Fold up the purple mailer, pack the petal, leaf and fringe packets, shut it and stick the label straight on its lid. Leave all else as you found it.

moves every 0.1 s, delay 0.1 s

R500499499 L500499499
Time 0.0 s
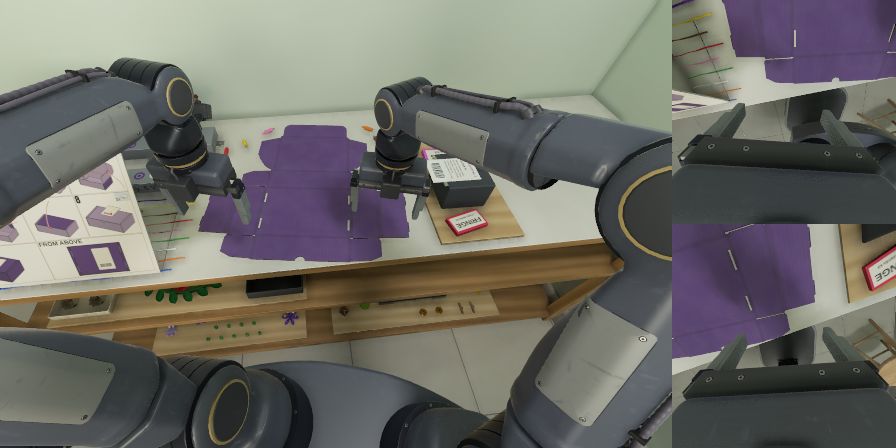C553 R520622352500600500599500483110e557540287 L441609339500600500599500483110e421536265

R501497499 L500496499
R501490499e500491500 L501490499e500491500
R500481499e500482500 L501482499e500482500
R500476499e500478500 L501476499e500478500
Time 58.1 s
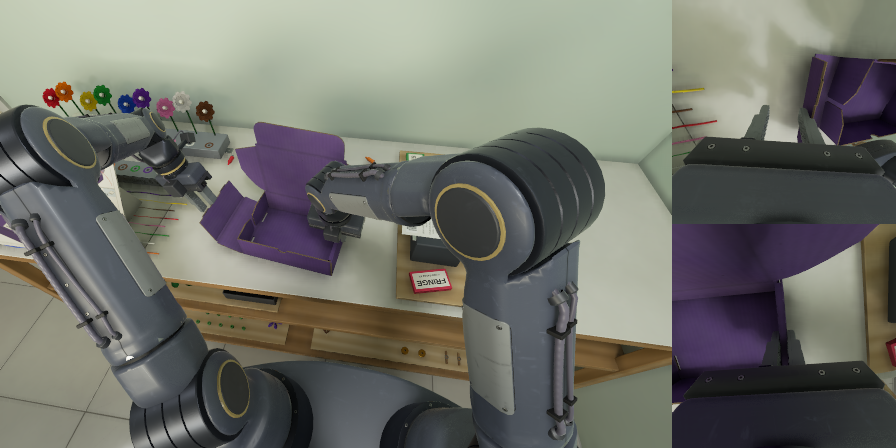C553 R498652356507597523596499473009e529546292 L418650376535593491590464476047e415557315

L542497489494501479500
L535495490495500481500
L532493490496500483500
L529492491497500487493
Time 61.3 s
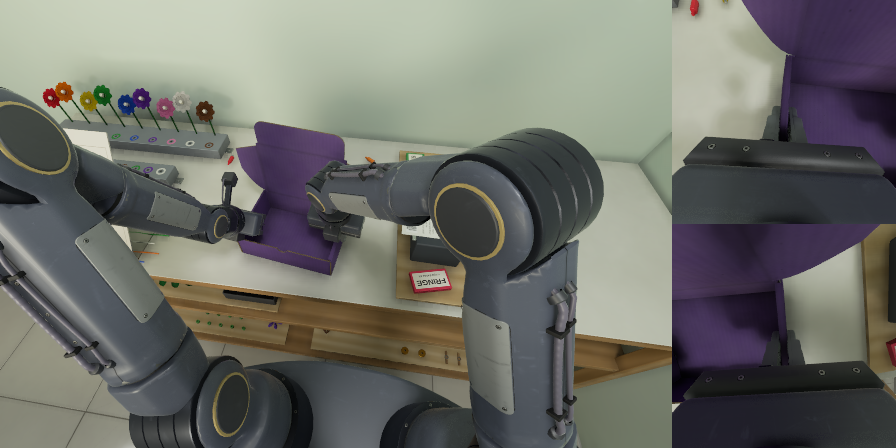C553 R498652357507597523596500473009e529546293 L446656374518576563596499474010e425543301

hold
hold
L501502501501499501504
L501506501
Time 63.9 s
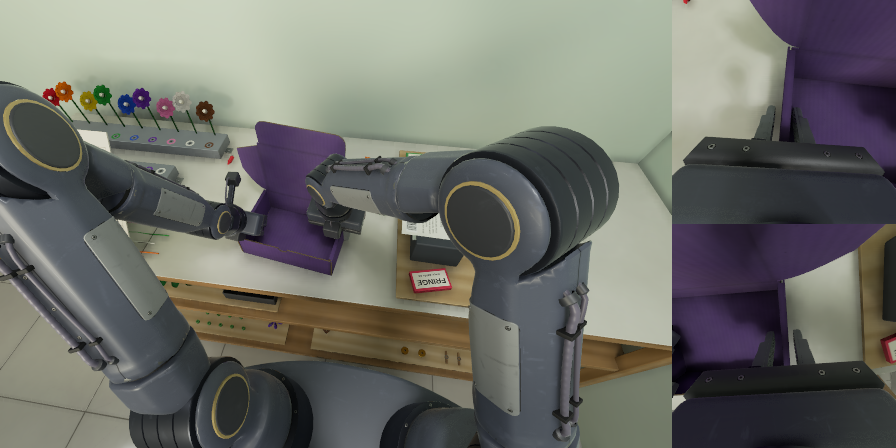C553 R498647356506598520596500473026e531545292 L446658374516580558596500474024e426543303

R530469483494511503500 L496467493485499505500
R544480477496518503500 L490465491481500506500
R553492478497523502505 L482468490479500505505
R559496487498528502500 L471473490481500505500
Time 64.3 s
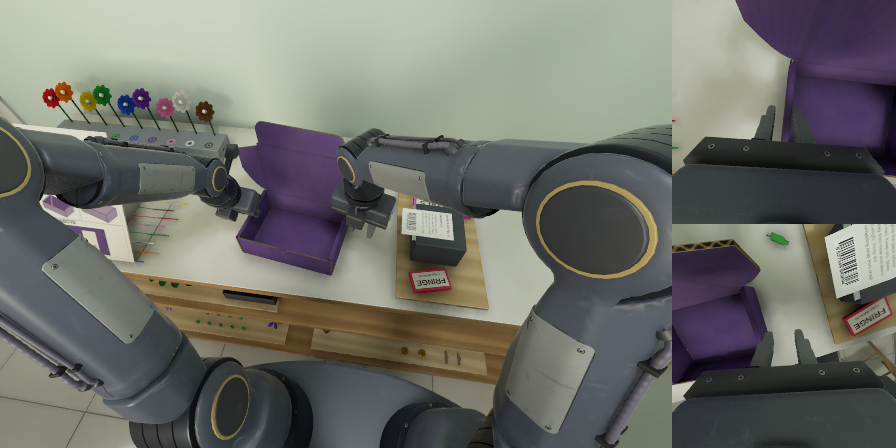C553 R512636349504599512589502454035e543539285 L442645371509593536597500474025e425539293

R559497501498531503508 L463478490484500504509
R554498518498532503500 L459481491485500504500
R550499533498533502509 L459482491486500504503
R544499542498532502500 L465485492488500504500
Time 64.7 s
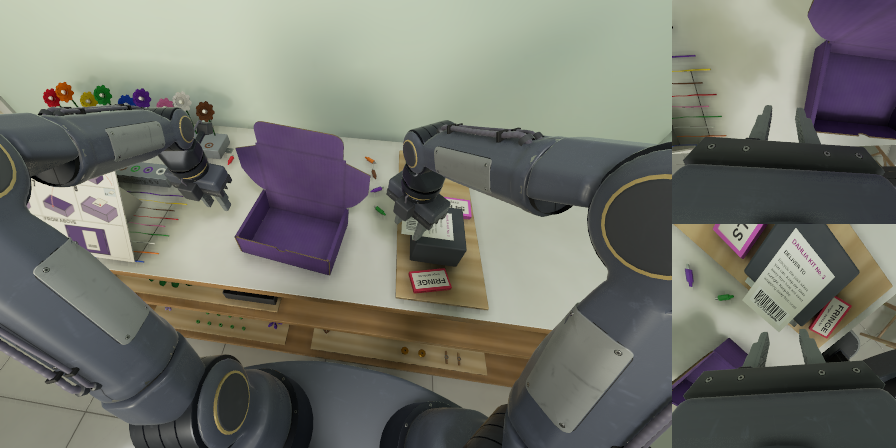C553 R537635353504600507558503418050e552537282 L426635367503599512597500474036e423539291

R541499545499531503510 L473488493490500503500
R540499546499531503500 L485493496494500502500
R540500546499531502508
R538504544499529502500
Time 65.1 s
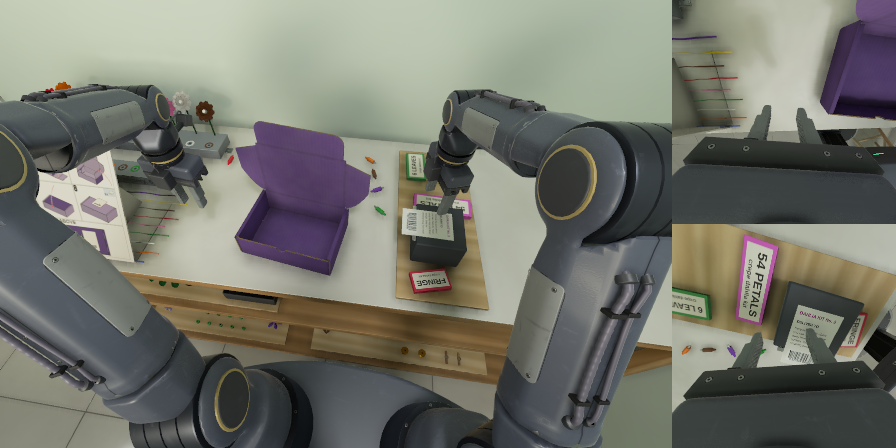C553 R555634373502600502513501401069e552545296 L416631365500600500597500474036e422540293

R534510539499526502500
R521520524500516501500
R507525508501506500500
R500518501501501500500
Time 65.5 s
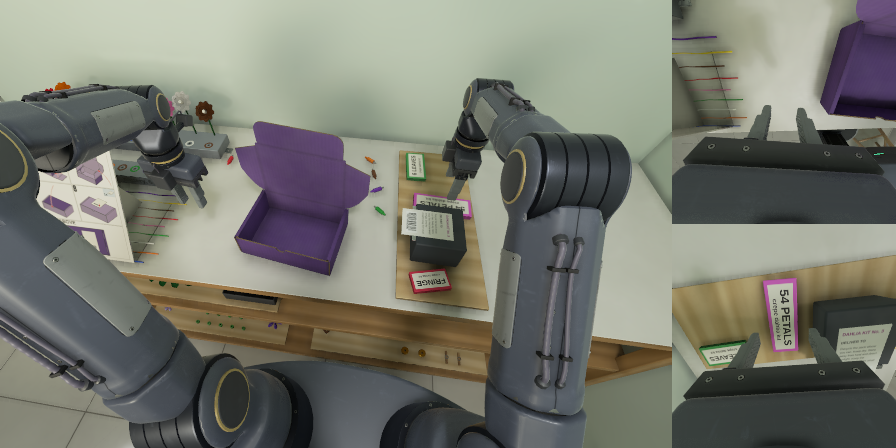C553 R566641386500600499482499402070e555559312 L416631365500600500597500474036e422540293

R500508499
hold
R500500499
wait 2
R499514499500500500505
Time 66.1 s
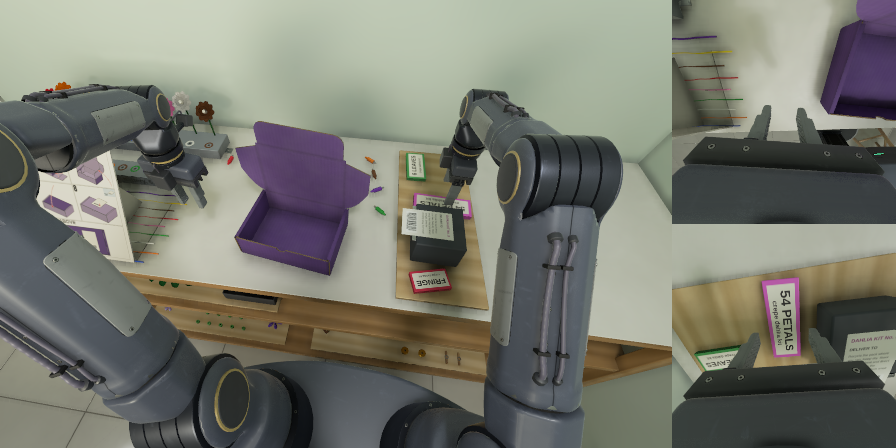C553 R566645387500600500481500402070e555561313 L416631365500600500597500474036e422540293

R498528500500501500506
R499532500
R500526499501500500496
R500516499501500500496
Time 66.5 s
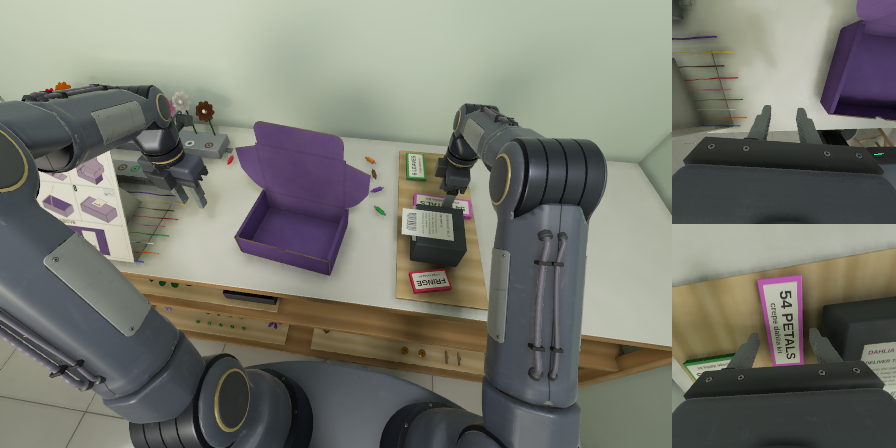C553 R566654387500600500480500402076e554564316 L416631365500600500597500474036e422540293

R500507499
R501502499
R501502499500500500496
R500501499500500500496
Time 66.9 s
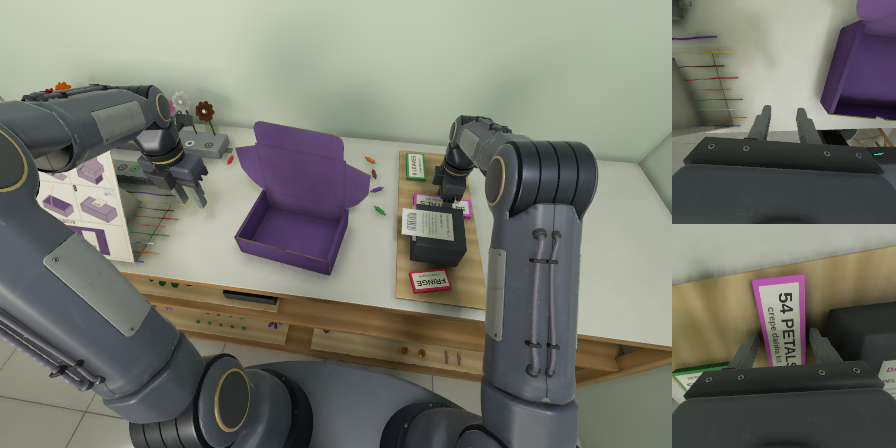C553 R566659387500600500480500402072e554566317 L416631365500600500597500474036e422540293

hold
R500499499500500500496
R501499499500500500496
R501499499500500500496
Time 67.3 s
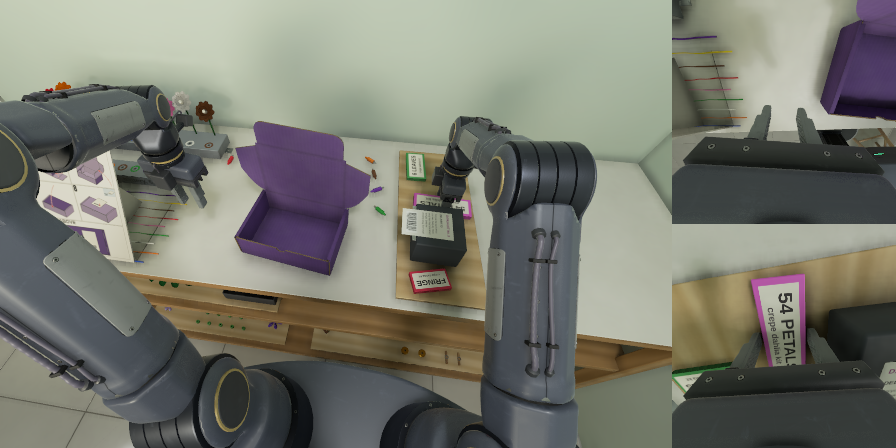C553 R566659387500600500480500402066e554566317 L416631365500600500597500474036e422540293

R501499499500500500496
R500499499500500500496
R500499499500500500496
R500500499500500500496
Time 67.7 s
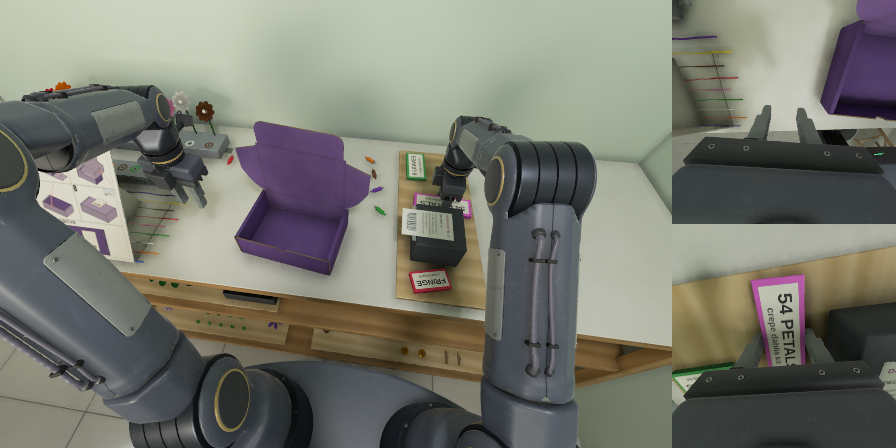C553 R566659387500600500480500402058e554566317 L416631365500600500597500474036e422540293

R501496499
R501482499500500500496
R500467499
R500456499
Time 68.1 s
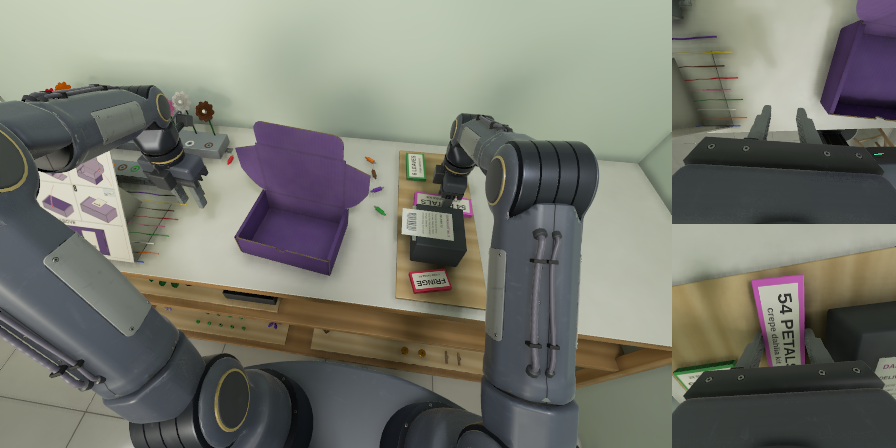C553 R566656387500600500480500402057e554565316 L416631365500600500597500474036e422540293

R498453497
R490458486
R479470474
R469483462500501500500
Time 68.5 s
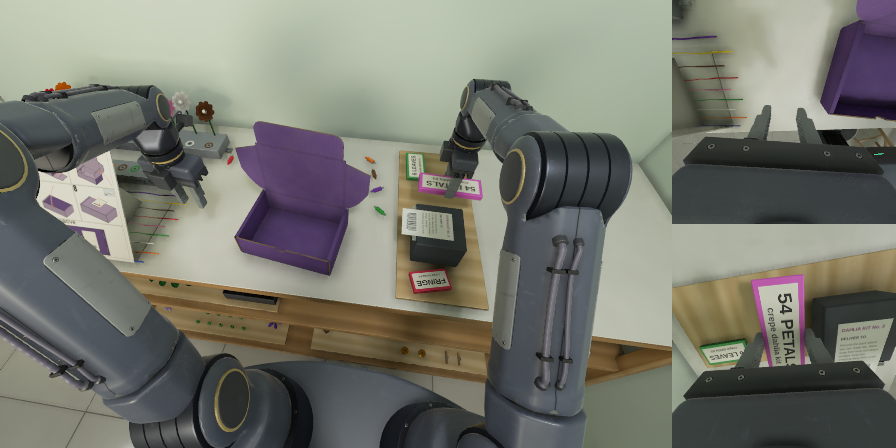C553 R564638385500600500480500402057e553557310 L416631365500600500597500474036e422540293

R463495454
R461500451500502500500
R461501452
R459501452499501501500
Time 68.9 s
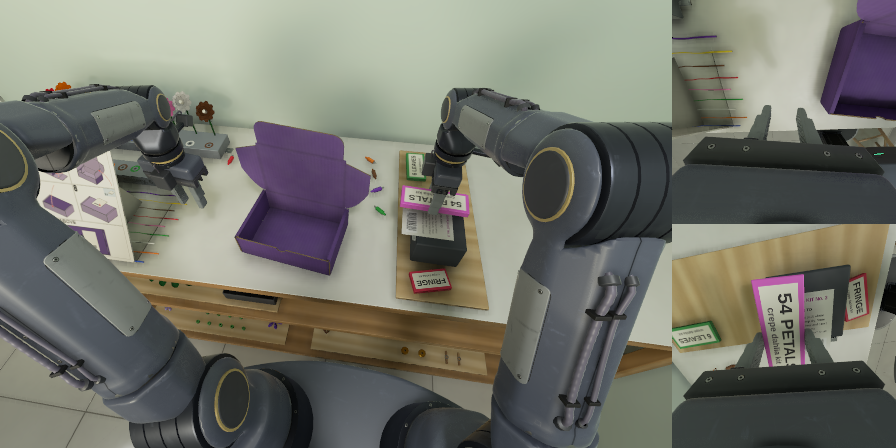C553 R549634366500600501479501402057e548544294 L416631365500600500597500474036e422541293

R457501455499501501500
R452501464500502500500
R447501477500502500500
R441501492
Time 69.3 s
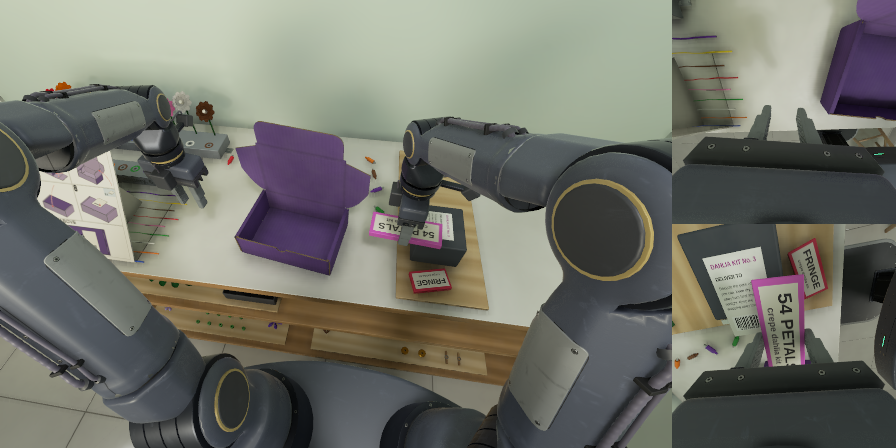C553 R529634348500600501476501403057e543537281 L416631365500600500597500474036e422541294

R441501505500501500500
R441501513500501500500
R440501516500501501500
R442502517500501501500
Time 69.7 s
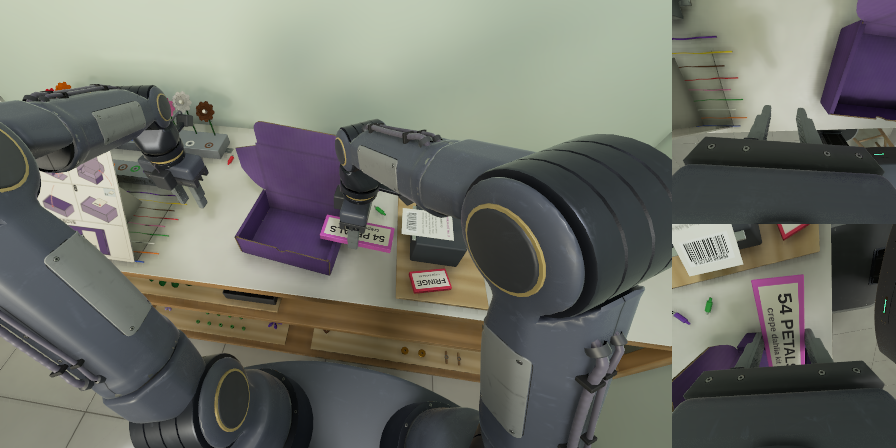C553 R503635348501600500475500403057e529541283 L416631365500600500597500474036e422541294

R441503518500501501500
R443507518500501501500
R453513516501501501500
R472527511
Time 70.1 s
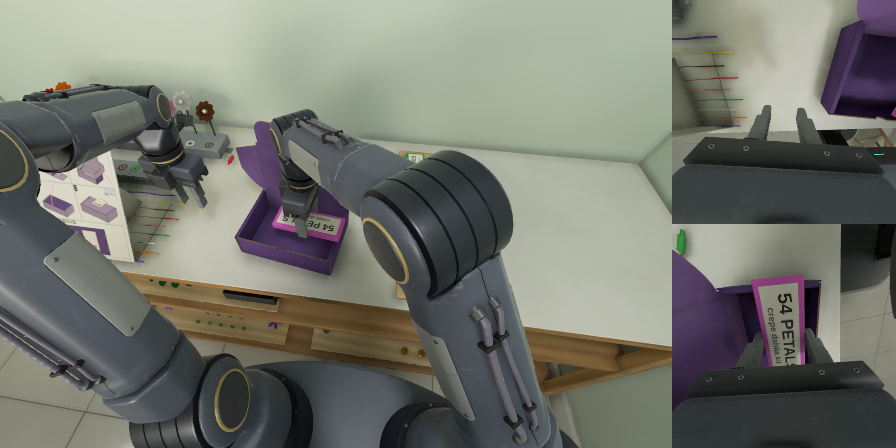C553 R477637356500600499473499404057e513552292 L416631365500600500597500474036e422541293

R490538506
R499540504
R502536502
R502527500
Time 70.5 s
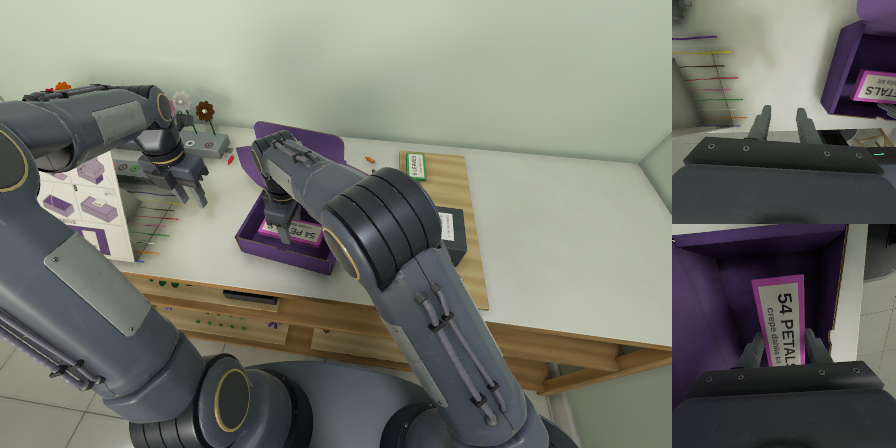C553 R469652360500600500473500404057e506562298 L416631365500600500597500474036e422540293

R501516500500501500514
R501508499
hold
R501499499
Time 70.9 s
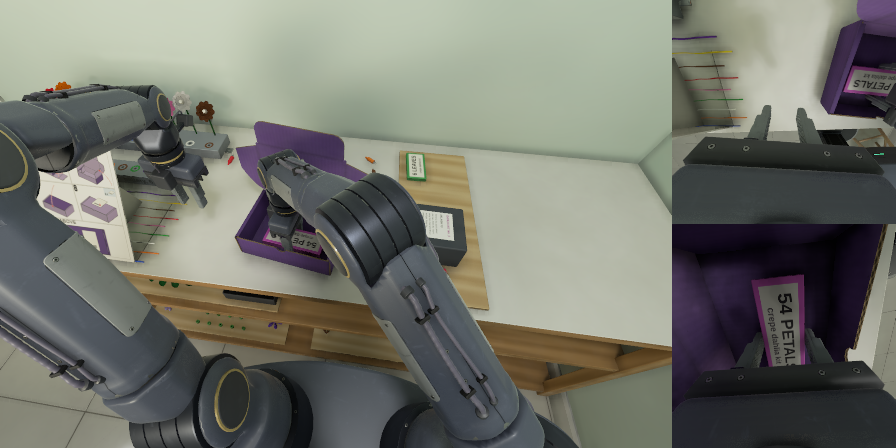C553 R469661360500600500472500404057e505566300 L416631365500600500597500474036e422540293

hold
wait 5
R501499499
R502499499
hold
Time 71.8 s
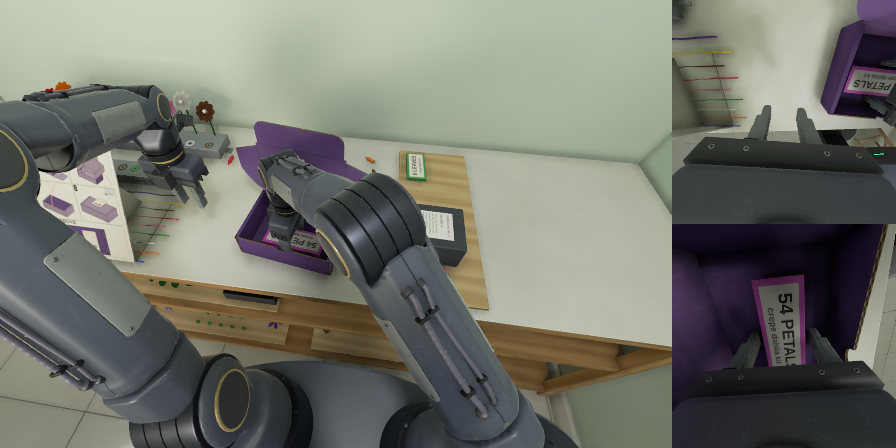C553 R469661360500600500472500404071e505565300 L416631365500600500597500474036e422540293

R501499499
hold
hold
R500489498
R500474497
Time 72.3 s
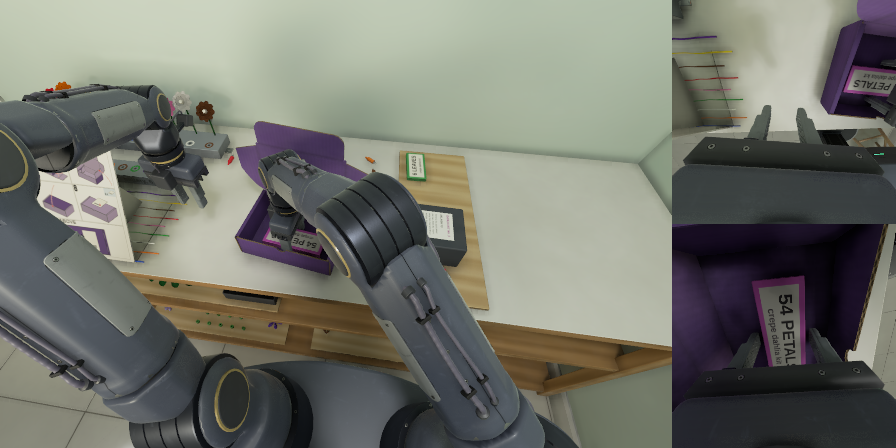C553 R470660360500600500472500404071e505565300 L416631365500600500597500474036e422540293

R500462497
R500456497
R504458494501496499500
R508465490502490497500
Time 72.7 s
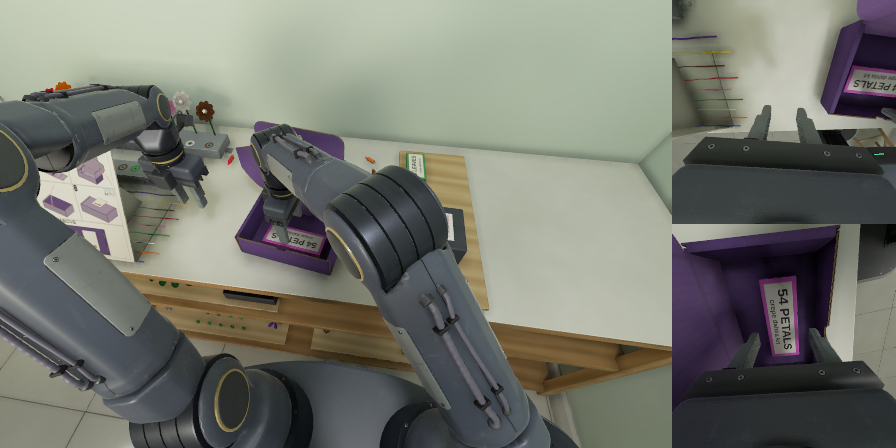C553 R470644359500600500473500404071e507560296 L416631365500600500597500474036e422541293

R512477487502486496500
R515488486502484496500
R518495484503480495500
R522498480505475493500
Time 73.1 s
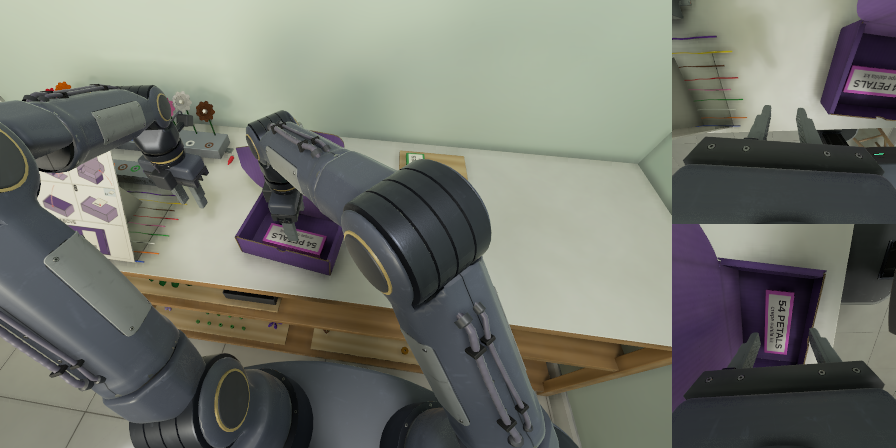C553 R475635354505600504495505400071e511552289 L416631365500600500597500474036e422541293

R525499477506471492500
R527499477505470492500
R528500476505469492500
R527500476505469492500
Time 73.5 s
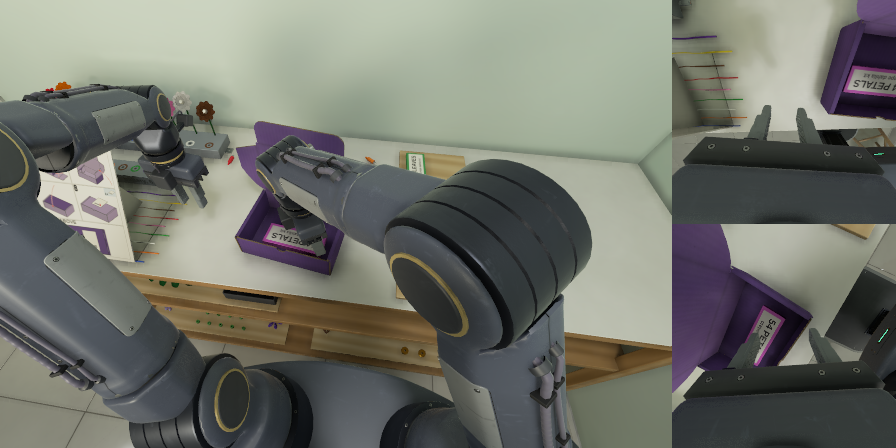C553 R486635344512598517539511408071e518543279 L416631365500600500597500474036e422541294

R526499476505469491500
R527499476506469491500
R528499477506469492500
R529499479505470492500
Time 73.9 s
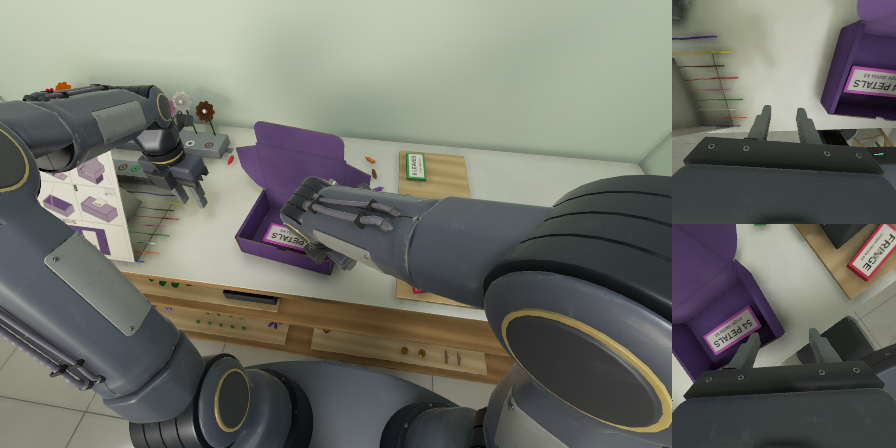C553 R497635334513594531578510438071e529535268 L416631365500600500597500474036e422541294

R532499487505470492500
R535499496505470492500
R536499514504476493500
R533499535502485495500
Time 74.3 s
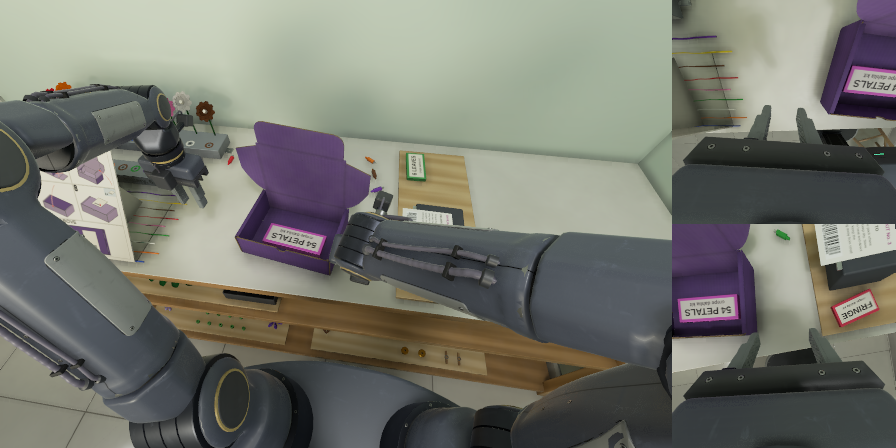C553 R511635331506590543598503479071e545532261 L416631365500600500597500474036e422541294

R531499549501493497500
R527499553501498499500
R524498553
R524498555
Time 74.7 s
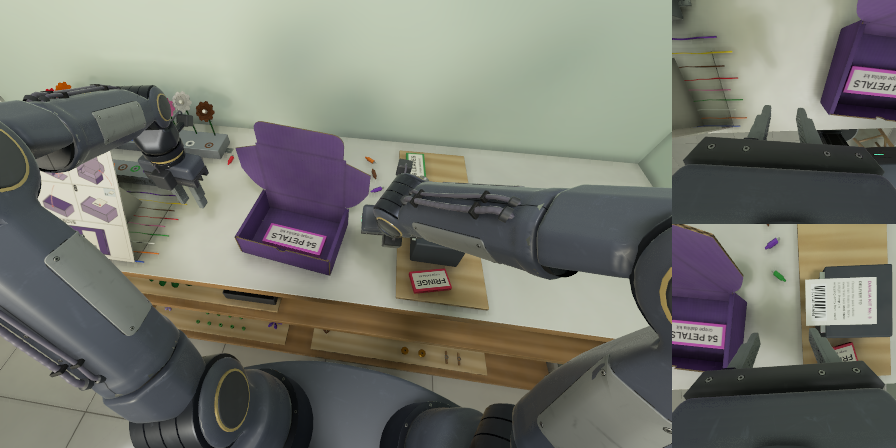C553 R524635352505589545599500490071e549533270 L416631365500600500597500474036e422541294

R524498555
R524498554
R523498554
R524498555
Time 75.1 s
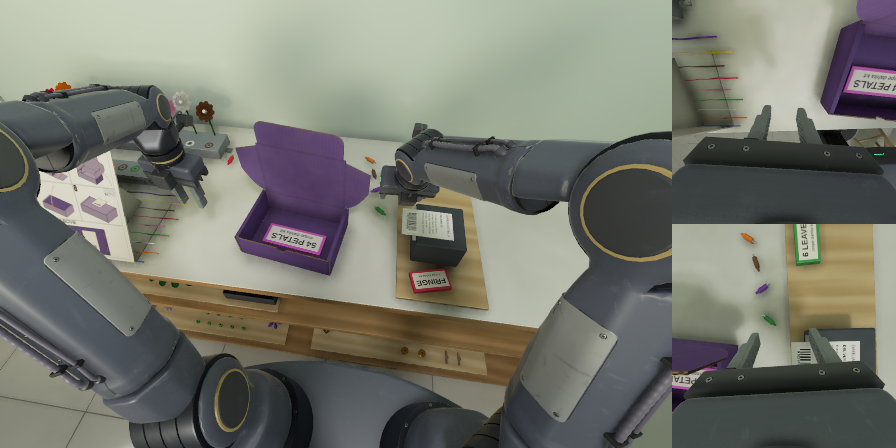C553 R534634377505589545599500489071e552539286 L416631365500600500597500474036e422541294

R523498554
R523498554
R523498554
R524498554501500500503
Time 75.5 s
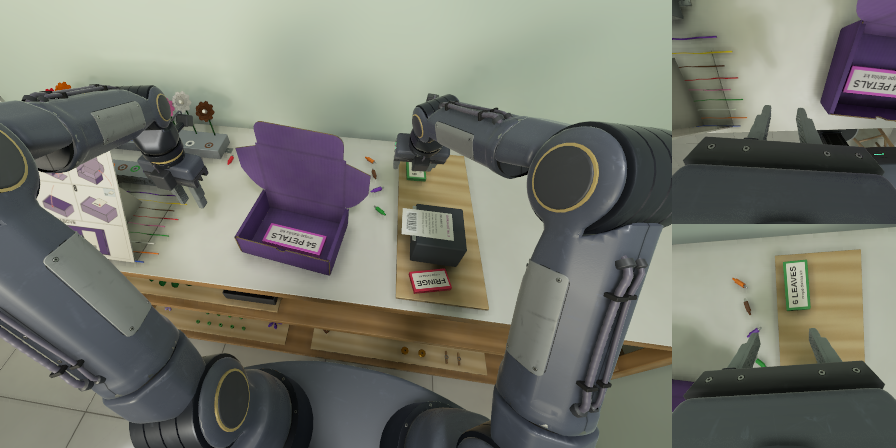C553 R544634401505589545599500489071e555550302 L416631365500600500597500474036e422540293

R523502553
R520508548
R514516533
R506523513
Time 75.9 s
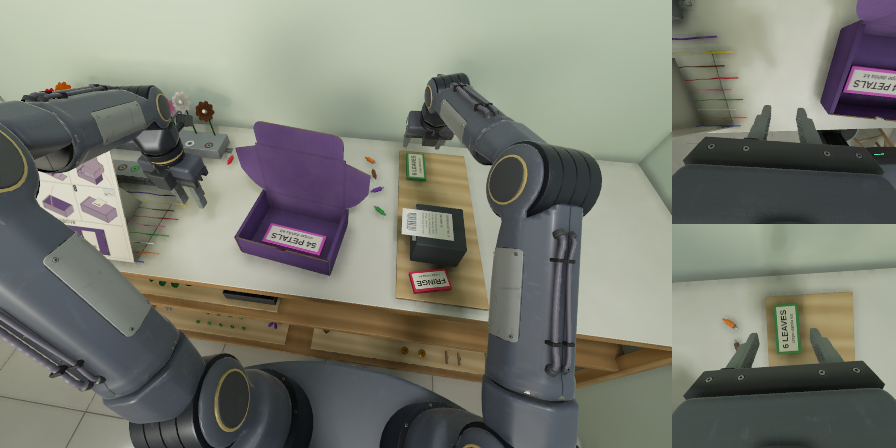C553 R554637423505589545599500489074e557568318 L416631365500600500597500474036e422540293

R501519502
R500510499
R500503499
R500500499
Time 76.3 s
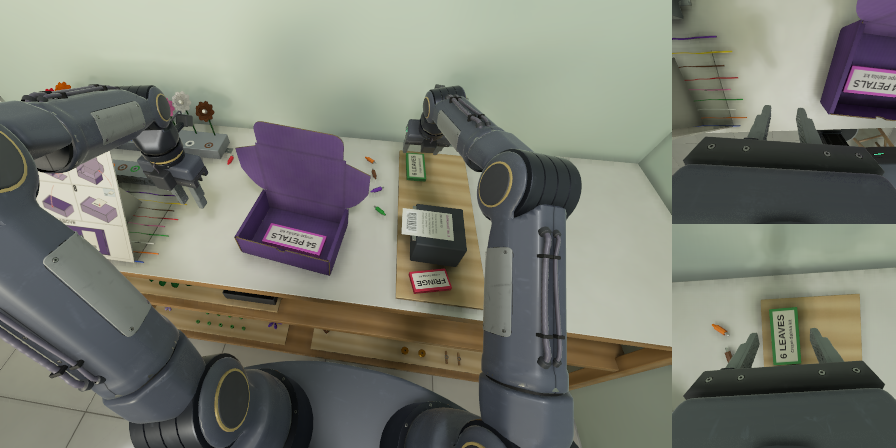C553 R555644425505589545599500489074e557574322 L416631365500600500597500474036e422540293

hold
R500499499
hold
R500508498
R501522497
